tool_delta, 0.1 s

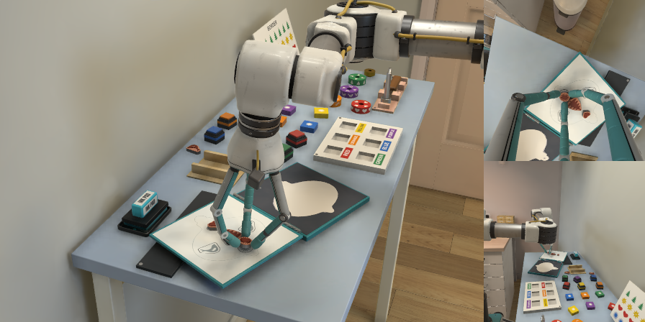R 10 607 804, -8 100 5, -85 -9 51, 20, tips 0 -16 199, 14 9 199, -14 8 199. Base. Camera 648, 0 50 87, 100 0 0

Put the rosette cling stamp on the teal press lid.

R501500505500499500484t500502499i497499499m504499499 B500500500
